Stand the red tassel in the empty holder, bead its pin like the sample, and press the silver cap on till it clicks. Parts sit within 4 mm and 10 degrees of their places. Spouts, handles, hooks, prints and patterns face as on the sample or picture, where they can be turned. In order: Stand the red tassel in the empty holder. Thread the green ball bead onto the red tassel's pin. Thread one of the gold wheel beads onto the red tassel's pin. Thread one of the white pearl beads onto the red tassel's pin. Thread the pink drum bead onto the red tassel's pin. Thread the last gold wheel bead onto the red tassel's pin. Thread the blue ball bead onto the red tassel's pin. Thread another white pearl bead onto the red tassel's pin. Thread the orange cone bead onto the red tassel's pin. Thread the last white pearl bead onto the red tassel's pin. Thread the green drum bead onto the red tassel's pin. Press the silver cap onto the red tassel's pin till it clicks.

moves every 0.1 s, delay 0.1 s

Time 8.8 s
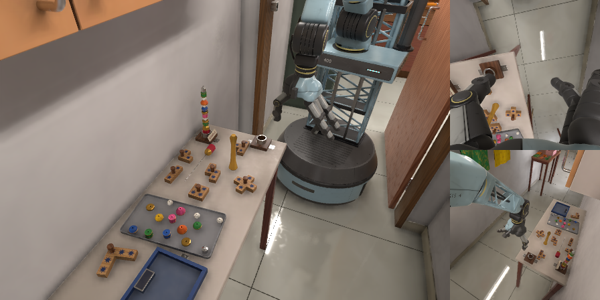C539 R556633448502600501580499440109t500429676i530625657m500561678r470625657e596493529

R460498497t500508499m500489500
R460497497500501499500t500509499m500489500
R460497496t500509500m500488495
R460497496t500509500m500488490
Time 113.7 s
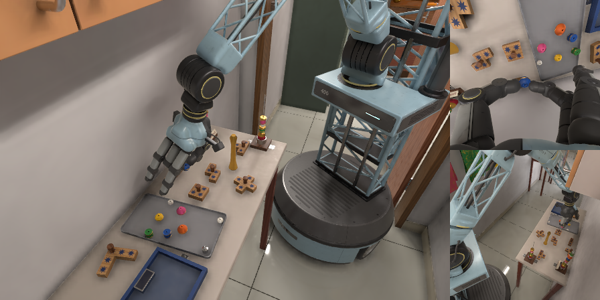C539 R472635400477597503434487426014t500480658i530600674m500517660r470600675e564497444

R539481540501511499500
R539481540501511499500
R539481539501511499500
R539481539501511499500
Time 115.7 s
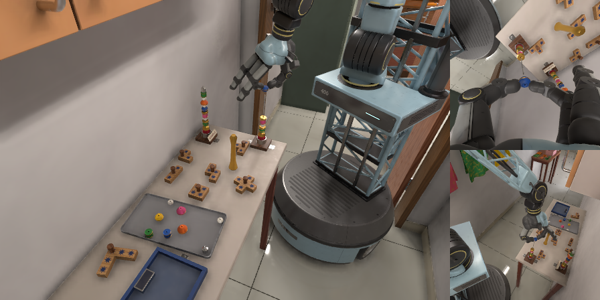C539 R531607462482597512409488460014t500480658i530600674m500517660r470599675e622467498

hold
hold
hold
R501501497
R502503495
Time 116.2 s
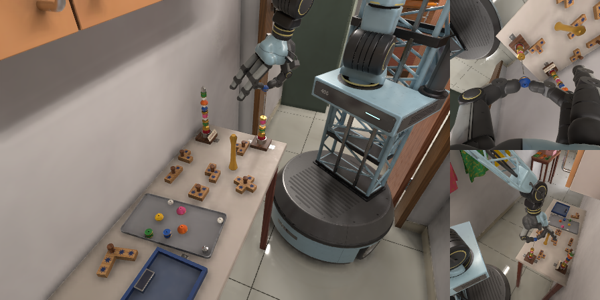C539 R531607461482598513409488460014t500480658i530600674m500517660r470599675e622467498

R503505495
R502505497
R500505499
R499504501
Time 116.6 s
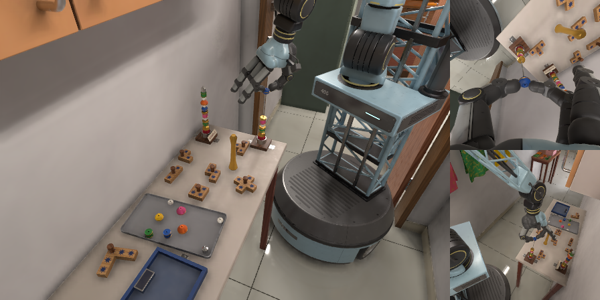C539 R532609460482597513409488460014t500480658i530600674m500517660r470599675e621467497

R499505503
R499505503
R499505501
R500505500
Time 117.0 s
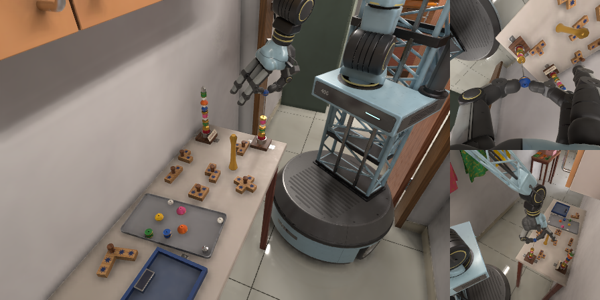C539 R532611460482598513409488460014t500480658i530600674m500517660r470599675e620467495

hold
hold
hold
R500506500
R500514500t500505497m500494498r500499500
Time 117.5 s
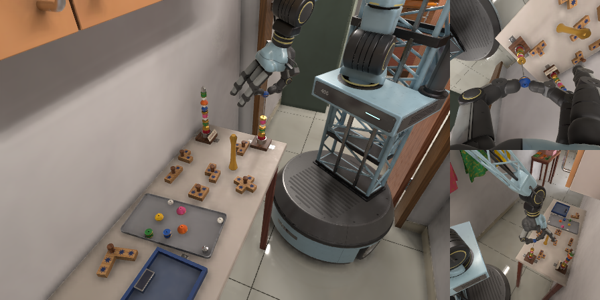C539 R532612460482598513409488460014t500480658i530600674m500517660r470599675e619467494

R500524500
R500530500
R500533500r500497501
R500531500
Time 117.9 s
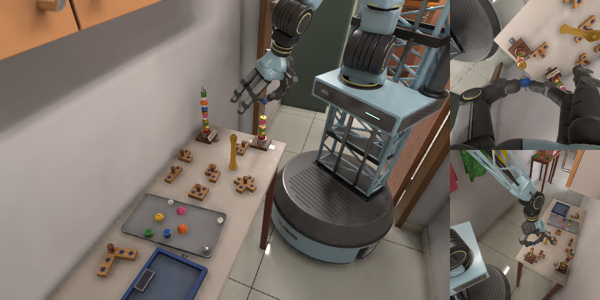C539 R532622460482598513409488460014t500480657i530600674m500517661r470598675e611468486

R500523500
R501515500t500503498m500495498
R501507500t500501499m500498499
Rt500499500m500501500r500501500
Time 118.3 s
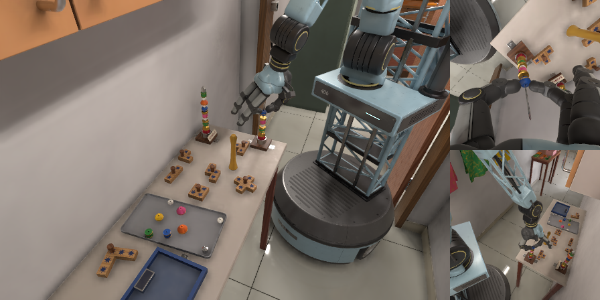C539 R532630460482598513409488460014t500480657i530600674m500517661r470596676e607470480

hold
Rt500499500m500502500
Rt500497500i500508495m500504500r500509495
Rt500496500i500514491m500504499r500516490
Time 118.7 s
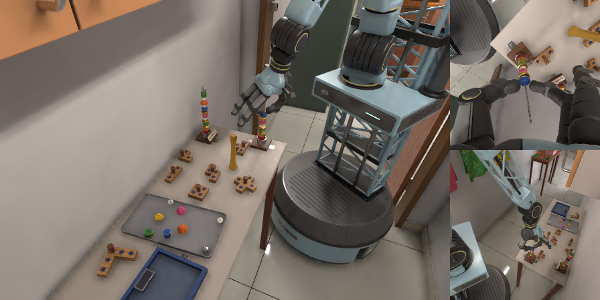C539 R532631460482598513409488460016t500479657i530601674m500519661r470597676e606470480

Ri500514491r500520487
Ri500514490r500518488
Ri500511491m500501500
Ri500508493r500507495
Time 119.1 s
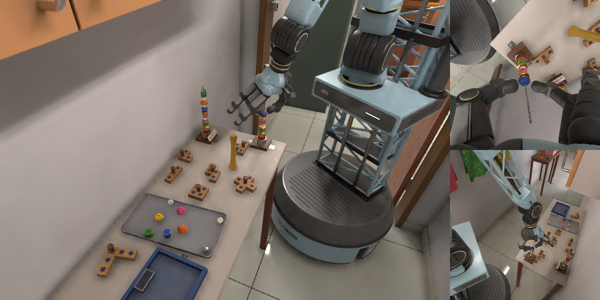C539 R532631460482598513409488460023t500476657i530616664m500522660r470617663e606470480

Rr500503497
Rt500500501i500505496
hold
Ri500503497
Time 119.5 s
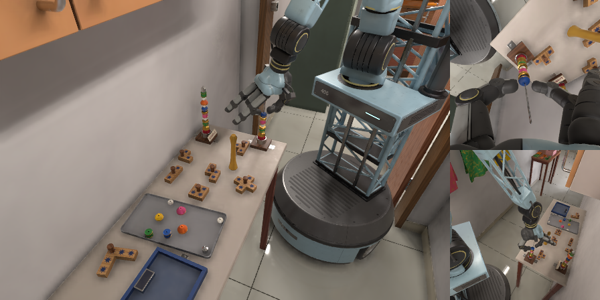C539 R532631460482598513409488460024t500475657i530622660m500522660r470624658e606470480

hold
R499499498500502500500
R499496493500505500500
R497493484499510500500
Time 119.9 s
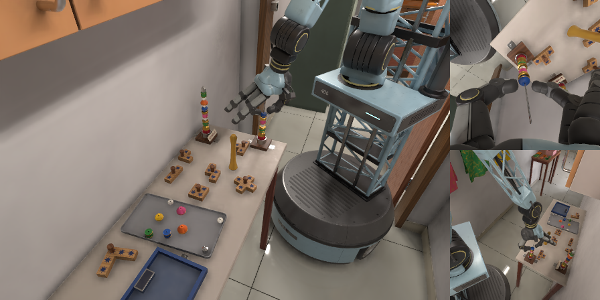C539 R532631460482598513408488462024t500476658i530624657m500522660r470624657e606470480

R495492476499516500500
R490492470499519500500
R488494466499520500500
R486495465498520500500t500503500m500497500e491507473
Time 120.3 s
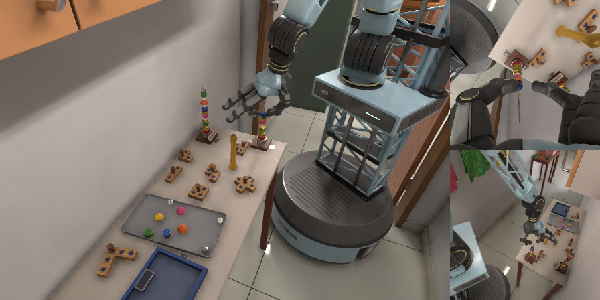C539 R529627450485598515402488483024t500476658i530624657m500522660r470624657e604471474

R485497463498521500500t500501499i500499501m500498499r500499501e490509471
R484497462498521500500t500503498i500494505m500495498r500494505e488510471
R484499463498521501500t500502500i500501500m500498500r500501500
R484500464498520501500t500501500i500501499m500499500r500501499
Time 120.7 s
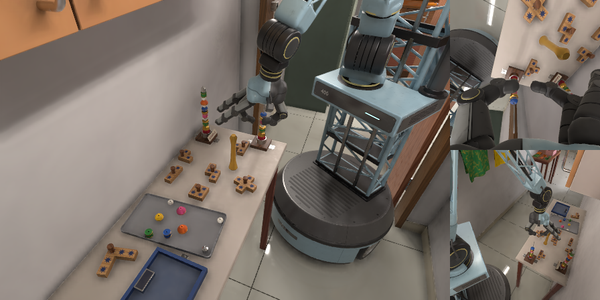C539 R524626437489598517401488509019t500477657i530623658m500520659r470623659e601474465

R484501464498520501500t500499501i500503497m500501501r500503497
R483502464498520501500t500499500i500501499m500499500
R483503465498520501500t500502499i500498502m500497499r500498502e484514476
R484504465498520501500t500501500i500501500m500500501r500501500e482514479
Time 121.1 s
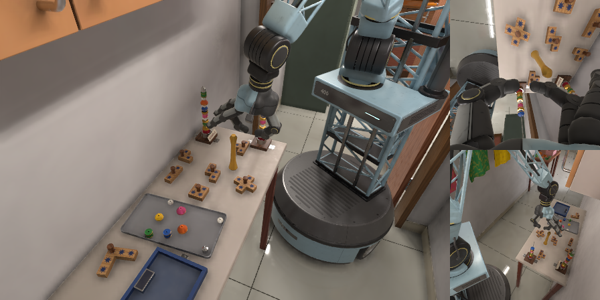C539 R517627420493598517409487540018t500478658i530624657m500519659r470624657e594481450

R484505467498520501500t500503499i500498502m500498499r500498502e483515479
R485506468499520501500t500500501i500501499m500501501r500501499
R486507468499520501500
R486507469499520502500
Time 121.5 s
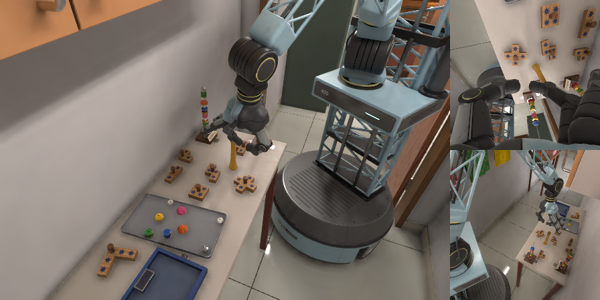C539 R512628408497599517422487562015t500480657i530623658m500517659r470623658e589485443

R485508471498521502500
R486510471498521502500e484516484
R487511472499520502500e482516486
R487511474499520502500e486517483
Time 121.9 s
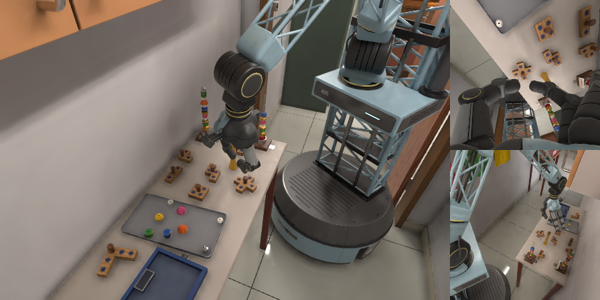C539 R506632396500599516444487582016t500479658i530624657m500518660r470624657e584493434

R488512475499520502500
R489513477499520502500
R489514479499520502500
R490515480499520502500
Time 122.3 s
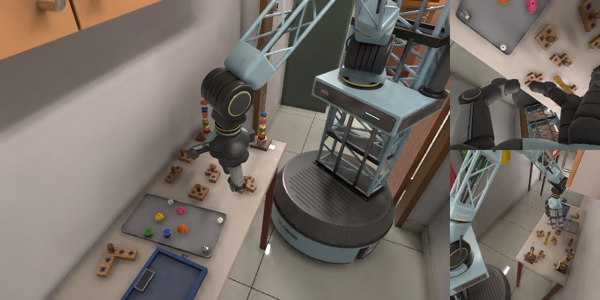C539 R501637386502599515470486594016t500479658i530624657m500518660r470624657e579500426

R491516481500520502500e488518486
R492517482500520502500e486517490
R492518484500521502500e488518489
R493520487500521502500
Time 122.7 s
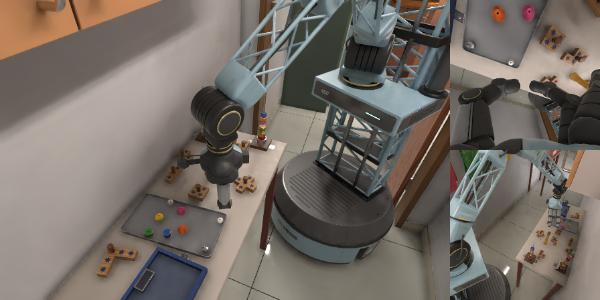C539 R498643378504599514498486599016t500479658i530624657m500518660r470624657e575508419

R494520489500520502500
R495520492500519502500
R497521493500518502500
R498518496500515502500
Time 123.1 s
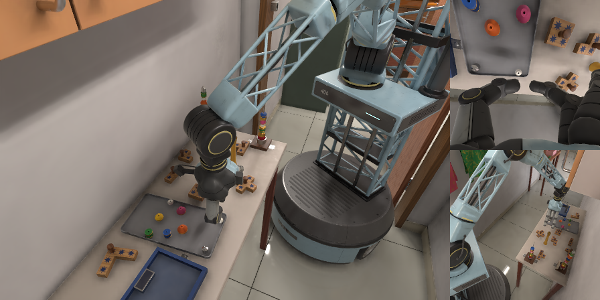C539 R495652373505599513530486594016t500479658i530624657m500518660r470624657e572518412

R499512498500510501500e495507497
R500506500500506500500e495502502
hold
hold
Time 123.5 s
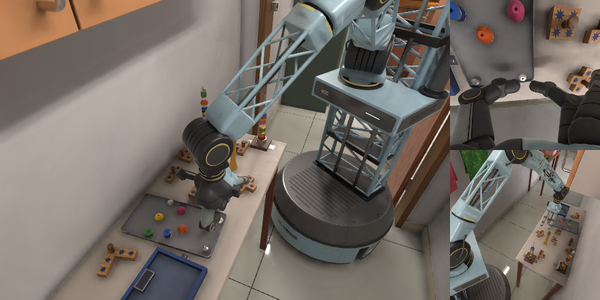C539 R495657372506599513542486589016t500479658i530624657m500518660r470624657e571520411

hold
R500500500
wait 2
R500506500
R500512499
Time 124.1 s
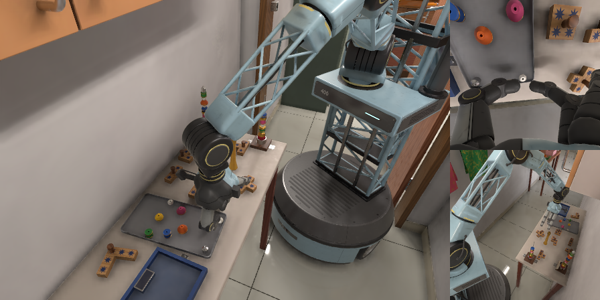C539 R495657372506599513542486589016t500479658i530624657m500518660r470624657e570520411

R500516499
R500513500
R500508501
hold
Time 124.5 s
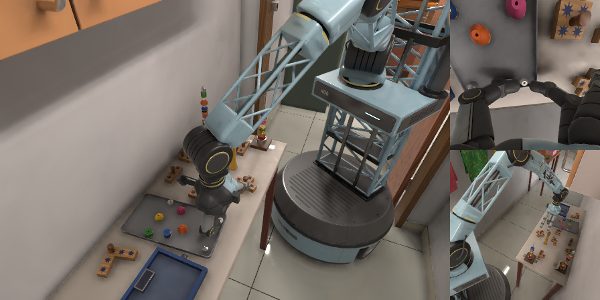C539 R495662372506599513542485589016t500479658i530624657m500518660r470624657e569523409

hold
Rt500502500m500499500
Rt500505500m500495500
Rt500505500
Rt500505500m500495500
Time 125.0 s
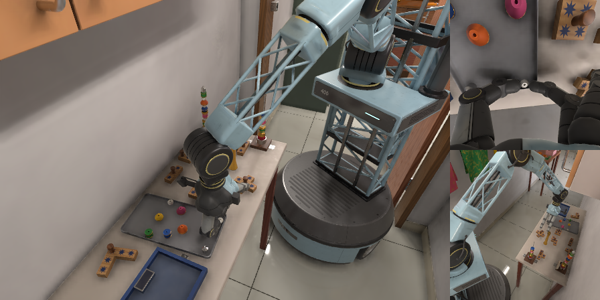C539 R495663372506599513542486589011t500482658i530624657m500516660r470624657e569523409

Rt500499500m500499500
Rt500501499i500498502m500496498r500498502
Rt500502498i500493506m500495497r500493506
Ri500493506r500493506
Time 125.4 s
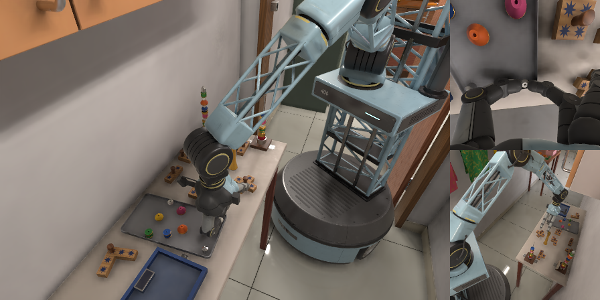C539 R495663372506599513542486589008t500482658i530624658m500514660r470624658e569523409

Rt500503498i500492506m500495498r500492506
Ri500492506r500492506
Ri500492506r500492506
Ri500492505r500492505
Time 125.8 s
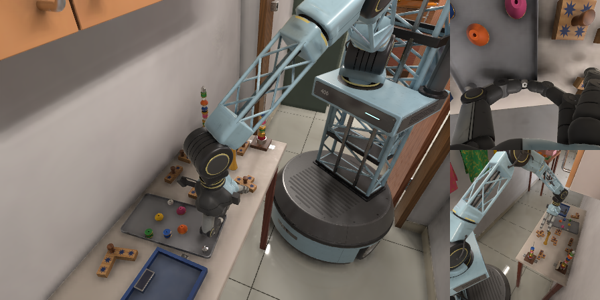C539 R495663372506599513542486589008t500482658i530614666m500514660r470614666e569523409

R500495500i500492505r500492505
R500488500
R501478501499498501500i500494503r500494504
R502471503499495501500
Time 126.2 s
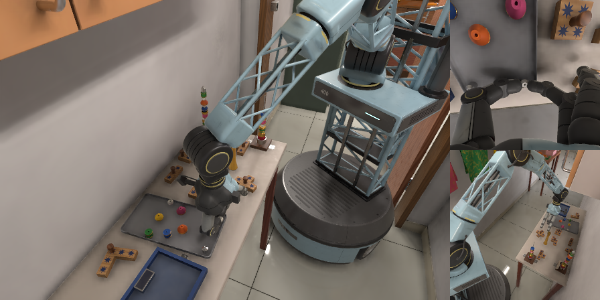C539 R495660372506599513542486590008t500483658i530605671m500514660r470605671e570520411

R506464509500490500500i500496502
R509462517500484500500
R513461524500481500500r500501499
R516461530500480500500
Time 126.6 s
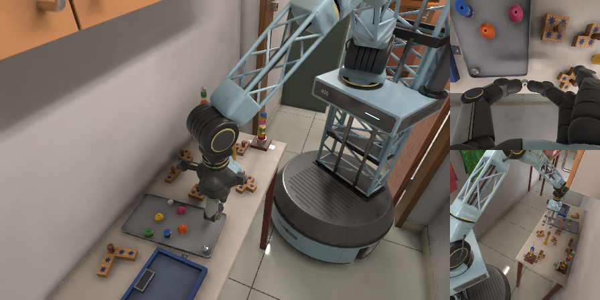C539 R497646376503599513527487596008t500483658i530600674m500514660r470601674e576508419

R518463534500479499500
R519465539500479499500r500498501
R519468542500480499500
R520470544500480500500
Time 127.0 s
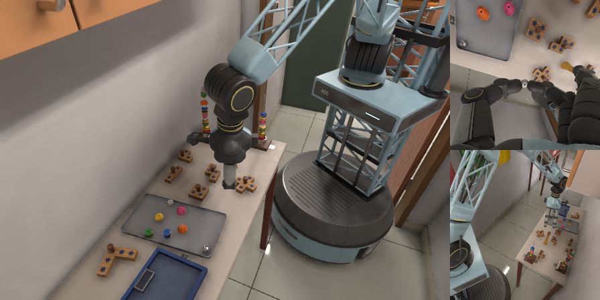C539 R504631391499599512498488599008t500483658i530600674m500514660r470602673e585492434

R521471546500480500500
R521472548500480499500
R521475550500480499500
R521478551500480499500
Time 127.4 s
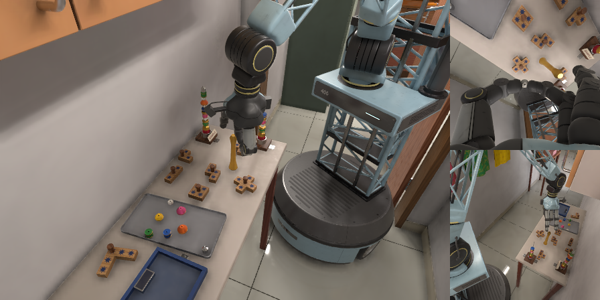C539 R513620409496599510470489595008t500483658i530600674m500514660r470600674e594479454

R522480552500480499500
R521481552501480499500
R521484553501480499500
R521486553500480499500
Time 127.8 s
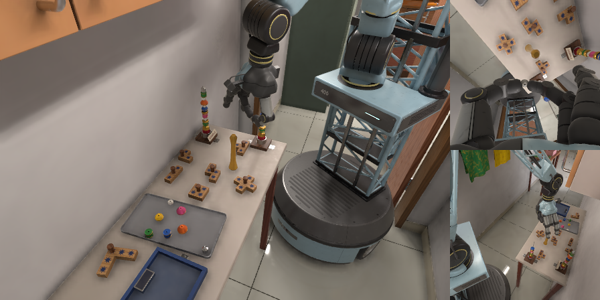C539 R521612430493599509444489582008t500483658i530600674m500514660r470600674e605471474

R520489553500480499500
R518491551500480499500
R516495545501481499500
R513498536501484499500
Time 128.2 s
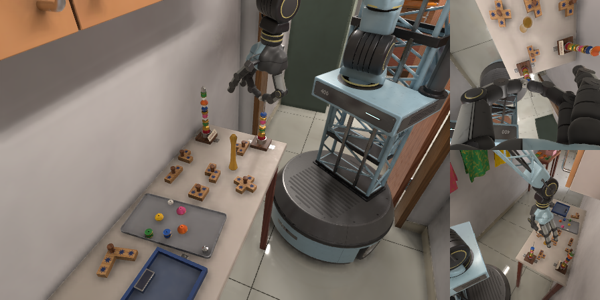C539 R528608449492599506426490566008t500483658i530600674m500514660r470600674e614468488

R509501525501487500500
R505502516500491500500
R503502509500494500500
R501502505501497499500
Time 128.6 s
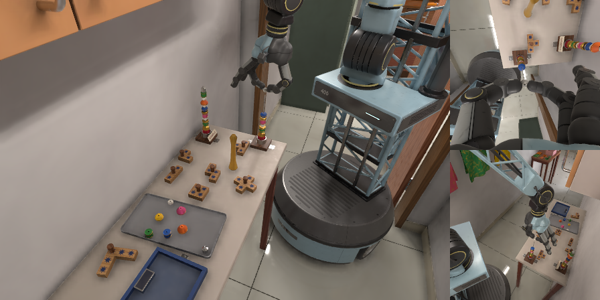C539 R532608461491599504414490550008t500483658i530600674m500514660r470600674e621467497

R501502502501498499500
R500501501
hold
hold
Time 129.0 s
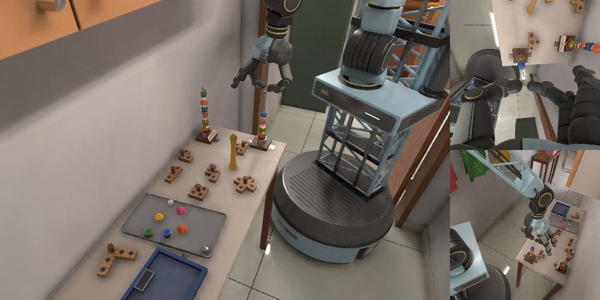C539 R532608462492600505412490547008t500483658i530600674m500514660r470600674e620467497

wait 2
R499501497
R498502494
R497504493
R498504495
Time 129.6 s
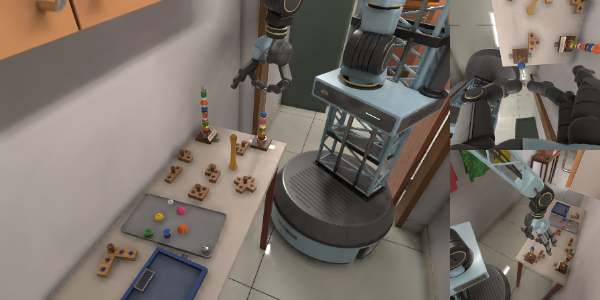C539 R532609460492600505412490547008t500483658i530600674m500514660r470600674e619467495

R499504499
R501504501
R501504502
R501505502
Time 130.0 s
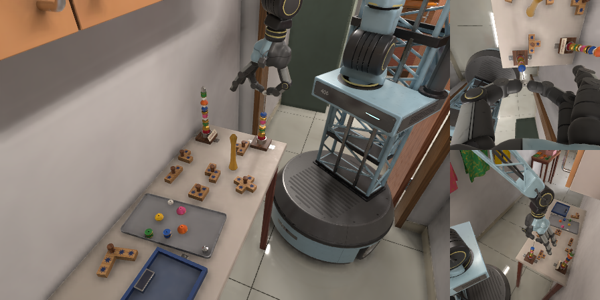C539 R532611460492600505412490547008t500483658i530600674m500514660r470600674e618467494

R500505501
R500505500
R500503500
hold
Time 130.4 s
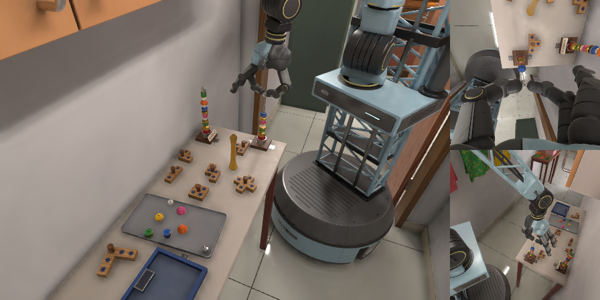C539 R532612460492600505412490547008t500483658i530600674m500514660r470600674e617468493

hold
hold
R500509500
R500518500
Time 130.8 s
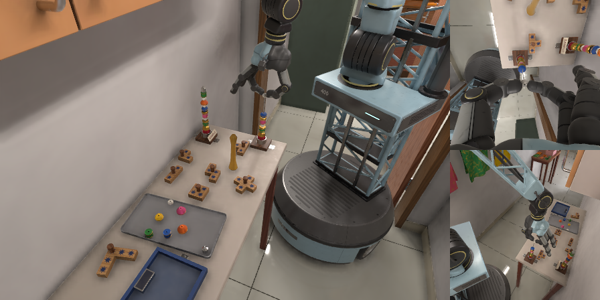C539 R532613460492600505412490547008t500483658i530600674m500514660r470600674e616468492

R500528500m500494497
R500531500
R500528500
R500519500t500502499m500496498
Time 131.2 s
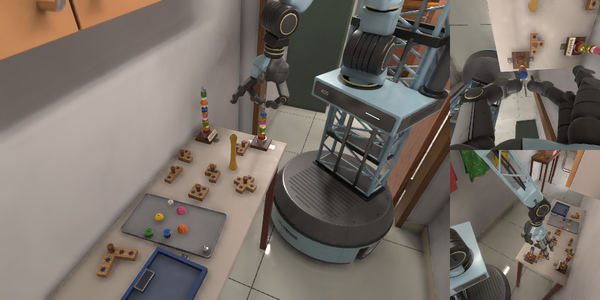C539 R532625460492600505412491547008t500482658i530600674m500514660r470600674e608469484

R500508500t500501499m500499499
Rt500499500m500501500
R500500500
Rt500498500m500502500
